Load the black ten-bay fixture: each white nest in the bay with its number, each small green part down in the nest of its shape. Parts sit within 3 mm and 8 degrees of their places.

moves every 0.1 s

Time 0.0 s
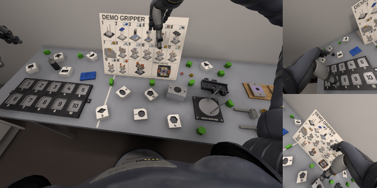C556 R514555349500600500484500599096t515488623i521606624m504606625r487607622l472604602e596529318 L395557331500600500516500401096t515512623i521394624m504394625r487393622l472396602e365556250

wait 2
Li501500500r500511501l500502501
Li502500500m501500500r500542494l502524507
Li502500500m502500500r502563467l506554496
Lr503550448l507561468
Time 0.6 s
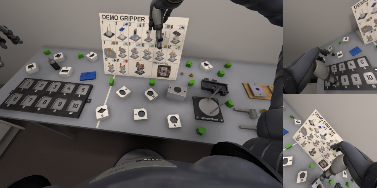C556 R514555349500600500484500599096t515488623i521606624m504606625r487607622l472604602e596529318 L395557331500600500516500401096t515512623i522395624m505394625r487424620l473412608e365556250

Ll505538455
Ll501511465
Ll500500486
Lt500499500i501502501m500501500r500499495l500499494
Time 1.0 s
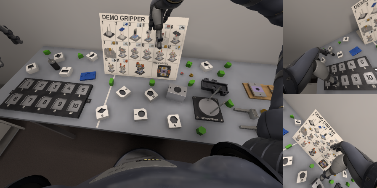C556 R514555349500600500484500599096t515488623i521606624m504606625r487607622l472604602e596529318 L395557331500600500516500401096t515512623i523394624m506394625r490460571l478462564e365556250

L504500501500502500500t500491501i501512501m500509500
L511500503500505500500t500489501i500514501m500512500
L525500504500510500500t500486501i500511500m500512500r500500499
L540500506500516500500t500495501i500499500m500501500
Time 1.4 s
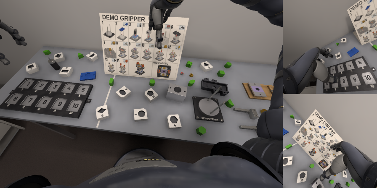C556 R514555349500600500484500599096t515488623i521606624m504606625r487607622l472604602e596529319 L398557332500600500511500401082t515503624i524408626m506404625r490459566l479461560e366556253

L552500504500522500500t500485501i500505501m500507500r500500498l500499498
L560499500500525500500t500496500i500501500m500502500r499500500l500499500
L563504493500526500500t500486500i499507500m500508500r500500498l500499499
L562511488500527500500t500505499i500499499m500501500r500500501l501500501
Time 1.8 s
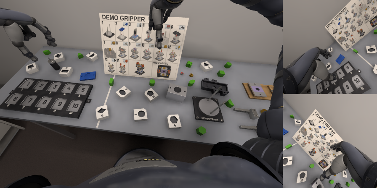C556 R514555349500600500484500599096t515488623i521606624m504606625r487607622l472604602e595529318 L424558332499600500473500404065t515490625i524411626m506410625r490460565l478461559e371558266

L561523484500527499500t500497500i500501500m500505500r501500500l501500500
L560535480500527499500t500508499i500498500m500499500r500500501
L559543477500526499500
L559547476499526500500
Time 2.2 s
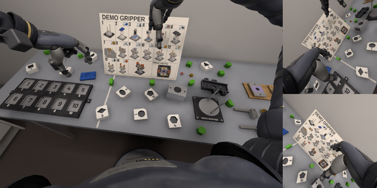C556 R514555349500600500484500599096t515488623i521606624m504606625r487607622l472604602e595529318 L450571324500600500438500422068t515494624i523411626m506412625r490460566l479461559e376567273

L558549474499527500500t500502500
L558549473500527499500
L558548474500527499500
L558548475500526499500
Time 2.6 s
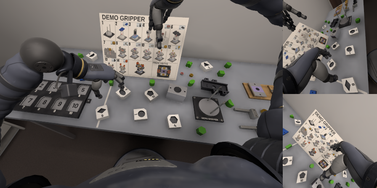C556 R514555349500600500484500599096t515488623i521606624m504606625r487607622l472604602e595529318 L475592313499600500412499452070t515496624i523411626m506411625r490460566l479461559e387580280

L556546477500525499500
L552544480500523499500
L540536486500518500500
L526525492500512500500
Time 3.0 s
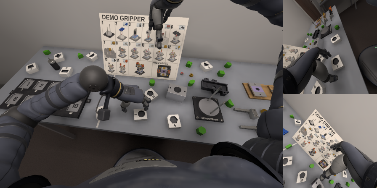C556 R514555349500600500484500599096t515488623i521606624m504606625r487607622l472604602e595529318 L497610304500600500401499484070t515496624i523411626m506411625r490460566l479461559e401593287

L513513497
L505505499500502499500
hold
hold
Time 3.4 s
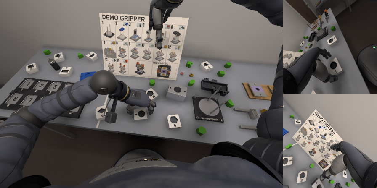C556 R514555349500600500484500599096t515488623i521606624m504606625r487607622l472604602e595529318 L500614303500600500401500490070t515496624i523411626m506411625r490460566l479461559e404595287

L500501500
L500508500
L500515500
L499517500
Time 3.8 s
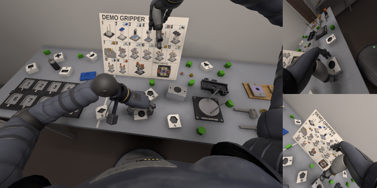C556 R514555349500600500484500599096t515488623i521606624m504606625r487607622l472604602e595529318 L500618304500600500401500490070t515496624i523411626m506411625r490460566l479461559e404596286

L499514500
L500508500
L500502500
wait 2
L500500500t500492500i500506500m500508500
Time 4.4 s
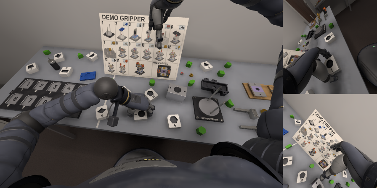C556 R514555349500600500484500599096t515488623i521606624m504606625r487607622l472604602e595529318 L500621303500600500401500489070t515496624i523411626m506411625r490460566l479461559e403598284

Lt500488500i500510500m500512500
L501501500t500489500i500510500m500512500
Lt500501500i500501500m501500500
L500500500t500490499i500501499m500504498r500500499l500500499
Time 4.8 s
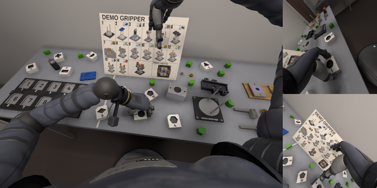C556 R514555349500600500484500599096t515488623i521606624m504606625r487607622l472604602e595529318 L501621304500600500401500489055t515489625i523419626m506420626r490460566l479461559e404598284

Lt501477497i500506499m500509497r500500497l500500497
L500499500t502469494i499512499m500514497
L499496500t502472495i499512499m500514497r500500497
L493490500t502470493i499516498m499518496r500500497l501499498
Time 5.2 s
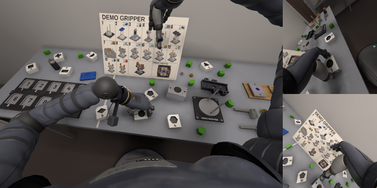C556 R514555349500600500484500599096t515488623i521606624m504606625r487607622l472604602e595529318 L500621303500600500401500489053t515486624i523418626m507419625r490460563l479460556e403597284

L484483500l501499498
L469474499r500500497l500499498
L455468499l500500498
L444475499r500499497l500500498
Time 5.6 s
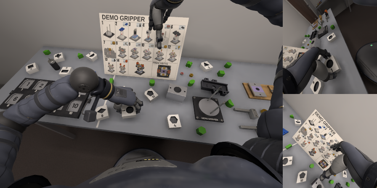C556 R514555349500600500484500599096t515488623i521606624m504606625r487607622l472604602e595529318 L485609303500600500401500489052t515486624i523419625m506419625r490460559l479459553e393591281

L438486498
L436495498t502469493l500499498
L436499499500499500500r499499498
L436500499500496501500
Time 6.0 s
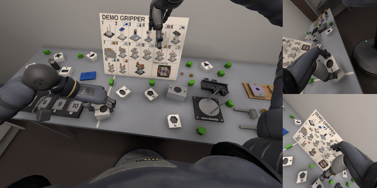C556 R514555349500600500484500599096t515488623i521606624m504606625r487607622l472604602e596529318 L458607303501600501401501488052t515486624i523419625m506420625r490458557l478459551e374581260

L437500499500492501500
L437500499499485500500
L436500499499478500500t501470493i499515498m500517496r500499500
L436500499500473501500
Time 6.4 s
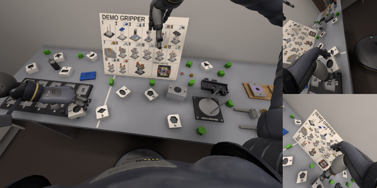C556 R514555349500600500484500599096t515488623i521606624m504606625r487607622l472604602e596529318 L431607302501600500407501463052t515486624i523419625m506420625r490458556l478458551e364563234

L437500498500470501500
L437500499500469501500e506439456
L438499499500469500500e510453463
L442499499500471500500e511464472
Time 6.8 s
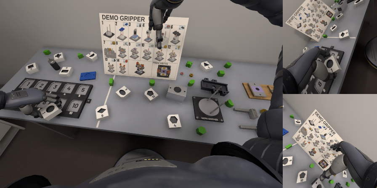C556 R514555349500600500484500599096t515488623i521606624m504606625r487607622l472604602e595529318 L407607302500600500429500430052t515486624i524419625m506419625r490457556l478458551e365538214

L448500499500475501500
L463501499500482501500
L477499499500488500500
L490499500
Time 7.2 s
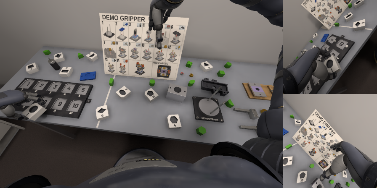C556 R514555349500600500484500599096t515488623i521606624m504606625r487607622l472604602e596529318 L389607301500600500453500412052t515486624i524419625m506419625r490457556l478458551e369530208

hold
L501500500500500501500
hold
hold
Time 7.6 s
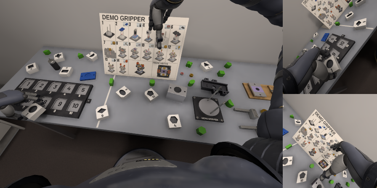C556 R514555349500600500484500599096t515488623i521606624m504606625r487607622l472604602e596529318 L389607301500600500453500412052t515486624i524419625m506419625r490457556l478458551e369530208

B500500499
B500500490
B500500473
R502500500 B500500455
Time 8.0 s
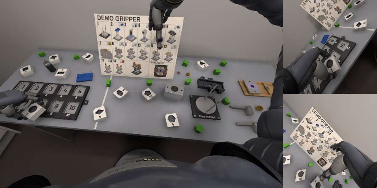C556 R514555349500600500484500599096t515488623i521606624m504606625r487607622l472604602e596529319 L390607301500600500453500412052t515486624i524419625m506419625r490457556l478458551e369530208

L502499501 B500500442
R503500500 B500500437
B500500438
L500500500 B500500447
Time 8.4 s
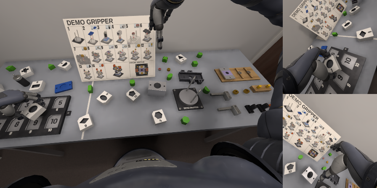C556 R514555349500600500484500599096t515488623i521606624m504606625r487607622l472604602e594529320 L389607301500600500453500412052t515486624i524419625m506419625r490457556l478458551e369530205

B500500462
L499500499 B500500481
R498500500
Lt502471494i499514498
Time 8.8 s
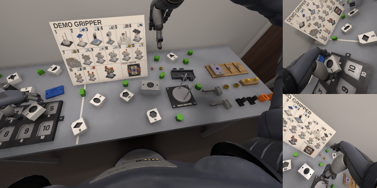C556 R514555349500600500484500599096t515488623i521606624m504606625r487607622l472604602e596529318 L389607301500600500453500412052t515486624i524419625m506419625r490457556l478458551e369530208

L499499499
hold
hold
hold
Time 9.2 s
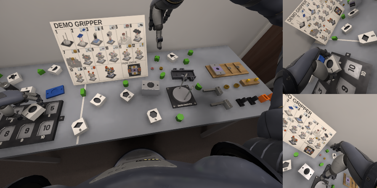C556 R514555349500600500484500599096t515488623i521606624m504606625r487607622l472604602e595529318 L389607301500600500453500412052t515487624i524419625m506420625r490457556l478458551e369530208

hold
L493500500500498500500
L483499499500496500500
L468499499500492500500
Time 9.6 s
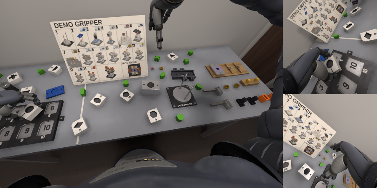C556 R514555349500600500484500599096t515488623i521606624m504606625r487607622l472604602e596529318 L384607301500600500457500410052t515487625i524419625m506420625r490457556l478458551e369530207

L454500499500489500500
L443500498500486500500
L438500498500485500500
L436499498500484500500
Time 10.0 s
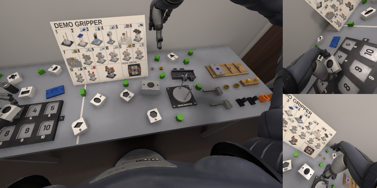C556 R514555349500600500484500599096t515488623i521606624m504606625r487607622l472604602e596529318 L360607300500600500476500403052t515487625i524419625m506420625r490457556l478458551e369530206

L436499499500484500500
L436499498500484501500
L437500498500484501500
L439500499500484501500
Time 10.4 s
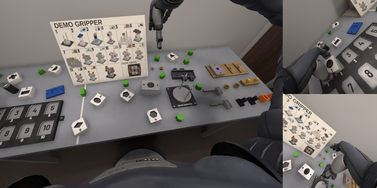C556 R514555349500600500484500599096t515488623i521606624m504606625r487607622l472604602e596529318 L336607300500600500497500400052t515487625i524419625m506420625r490457556l478458551e367535209

L444503499500486500500
L456511499500489501500
L470519499500492501500
L485520500
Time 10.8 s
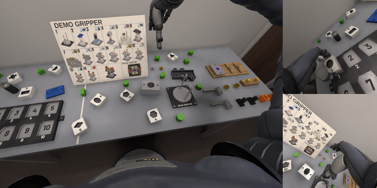C556 R514555349500600500484500599096t515488623i521606624m504606625r487607622l472604602e596529318 L315613299501600500515500401052t515487625i523419625m506420625r490457556l478458551e365543215

L495516500
L500508500
hold
hold
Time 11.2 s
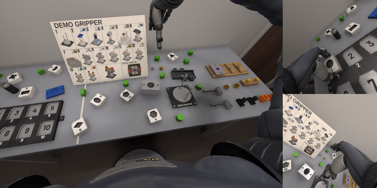C556 R514555349500600500484500599096t515488623i521606624m504606625r487607622l472604602e596529318 L315616299500600500515500401052t515487625i524419625m506420625r490457556l478458551e364545217

hold
L501502500
L501505501
L501506501
L500505500
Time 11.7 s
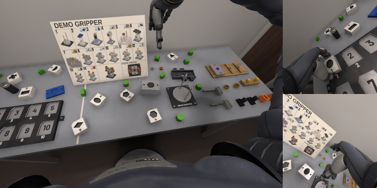C556 R514555349500600500484500599096t515488623i521606624m504606625r487607622l472604602e596529318 L315618299500600500515500401052t515487625i524419625m506420625r490457556l478458551e364545217

L500505500
L501505500
hold
hold
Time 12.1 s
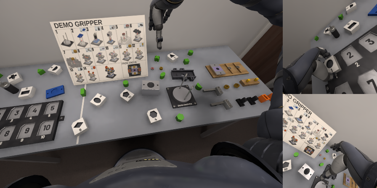C556 R514555349500600500484500599096t515488623i521606624m504606625r487607622l472604602e596529318 L315619299500600500515500401053t515487625i523419625m506419626r490457556l478458551e364546218

Lt501478496i499510499m500512498
L500500500t500492500i500503500m500504500
L500499500t500501500i500499500m500499500
L500498500t500502500i500498500m500498500
L500497500t500503500i500497500m500497500
L500495500t500504500i500496500m500496500
L500489500500499500500t500509500i500492500m500492500r500501502l500501501
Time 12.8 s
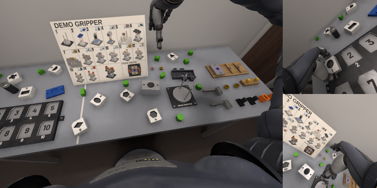C556 R514555349500600500484500599096t515488623i521606624m504606625r487607622l472604602e596529318 L315618299500600500515500401060t515491625i524416626m506416626r490457556l478458551e364545217

L499483502500498500500t500507500i500494500m500494500r500502506l500502505
L494475509500493500500t500504500r500500505l500501504
L489472518500486500500r500501503l500501503
L482481529499477500500r500500502l500500502
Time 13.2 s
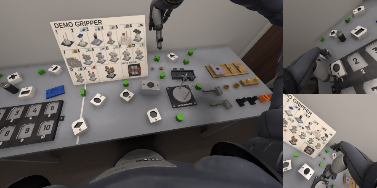C556 R514555349500600500484500599096t515488623i521606624m504606625r487607622l472604602e596529319 L313609303500600500526500403073t515497625i524410626m506410626r490459562l478460556e364545218

L476493537500470500500t500499500r500500502
L473505542500466500500r500500502l501500502
L473513542500466501500r500500502
L480517534500473501500r500500502l501500502
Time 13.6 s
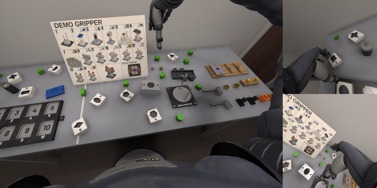C556 R514555349500600500484500599096t515488623i521606624m504606625r487607622l472604602e596529319 L303608317501600500562499421072t515497625i524410626m506410626r490459564l478460558e364561236

L487516522500482501500r500500502
L494510511500491502500l500500501
L498504504r500501501
hold
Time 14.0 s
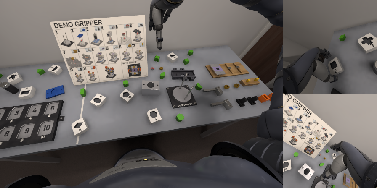C556 R514555349500600500484500599096t515488623i521606624m504606625r487607622l472604602e596529318 L298614326500600500578500438072t515497625i524410626m506410626r490459566l478461559e366565246

hold
L500509500
L500516499
L501518500
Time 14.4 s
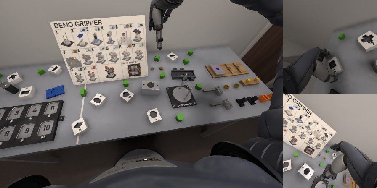C556 R514555349500600500484500599096t515488623i521606624m504606625r487607622l472604602e595529318 L298616325500600500578500437072t515497625i524410626m506410626r490460566l478461559e366567246

L500513500
L500508500
hold
L501500500
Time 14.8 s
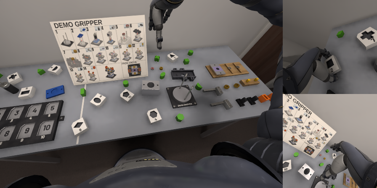C556 R514555349500600500484500599096t515488623i521606624m504606625r487607622l472604602e596529318 L298621326500600500578500437072t515497625i524410626m506410626r490460566l478461559e366568247

hold
Lt500497500i500504500m500504500
Lt500489500i500511500m500512500
L500500500i500511500m500512500
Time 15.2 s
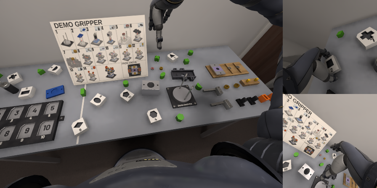C556 R514555349500600500484500599096t515488623i521606624m504606625r487607622l472604602e596529318 L298621326500600500578500437064t515493625i524414626m506415626r490460566l478461559e366568247

Lt500490500i500510500m500507500
Lt500501500i500500499m500501500
Lt501490499i500504499m500506498r500500498l501500499
Lt502477497i499510499m500511497r500500497l501500497
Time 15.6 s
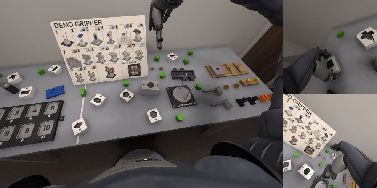C556 R514555349500600500484500599096t515488623i521606624m504606625r487607622l472604602e596529318 L298621325500600500578500437054t515489625i524420625m506420625r490460565l479461559e366568247

L500499500t502469494i499514499m500515496r500500497
L501496499r500500497l500500497
L506490496500503500500t502469493i499517497m499517495r500500497
L513483492500507500500r500500497l500499498
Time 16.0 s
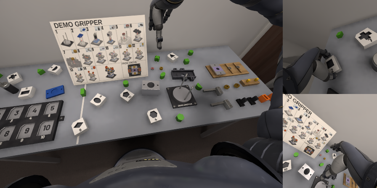C556 R514555349500600500484500599096t515488623i521606624m504606625r487607622l472604602e596529318 L300619324500600500576500435052t515488625i524420625m506421625r490460561l479460555e366567245

L524471484500514500500r500500497l501499498
L536462476500521500500
L546465470500526499500i498516498m500516496r500499497l500499498
L552475468500529499500
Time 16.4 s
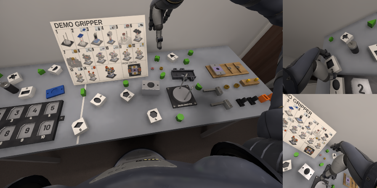C556 R514555349500600500484500599096t515488623i521606624m504606625r487607622l472604602e596529319 L313607316499600500556501417052t515488624i524421625m506421625r490460559l479459553e363553225

L551491469500529499500e508451458
L545505472500526499500t501470494i499515497r500499499l500499499e509468469
L534520478500520498500
L522528485499514498500t501471494m500515496r500499499
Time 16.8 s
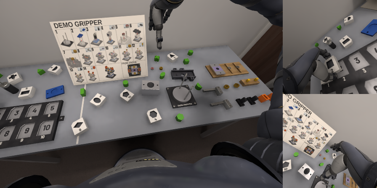C556 R514555349500600500484500599096t515488623i521606624m504606625r487607622l472604602e595529319 L333609304499600500520500402052t515488624i524421625m506421625r490459557l478458551e366537211

L512526492500507499500t501472495i499514498r499499499l500500499
L504517498m500514497
L501508499r500499499
Li499513498
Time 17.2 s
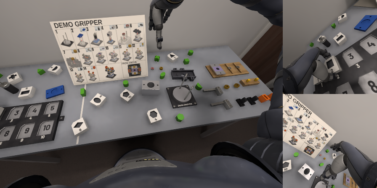C556 R514555349500600500484500599096t515488623i521606624m504606625r487607622l472604602e596529318 L335616302500600500516500401052t515488625i524421625m507421625r490458556l478458551e366538211

hold
hold
L499502501
L499505502
L500506502
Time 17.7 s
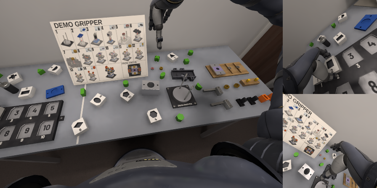C556 R514555349500600500484500599096t515488623i521606624m504606625r487607622l472604602e596529318 L335617303500600500516500401052t515488624i524421625m507421625r490457556l478458551e366539211

L500506500
L500505499t503472494
L500505499
L500503500t503470494i498514498m499515496
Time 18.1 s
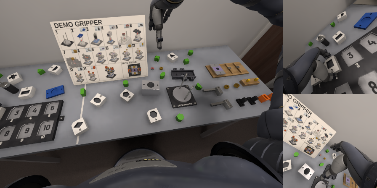C556 R514555349500600500484500599096t515488623i521606624m504606625r487607622l472604602e596529318 L335619303500600500516500401052t515488624i524421625m507421625r490457556l478458551e366539212

L500501500
L500501500
hold
Lt502476496i499511498m500512497
Lt501492500i500504500m500504500
L500500500t500501500i500499500m500499500
L500499500t500502500i500498500m500498500
